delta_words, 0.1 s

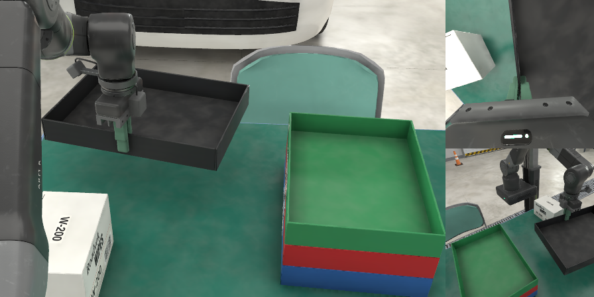R -178 644 943, 1 100 0, 27 0 96, 4. Camera 808, 1 57 82, 100 -2 0

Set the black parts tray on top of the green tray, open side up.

R right 11 up 34 near 4 tipaway 1 cw 8 close 4
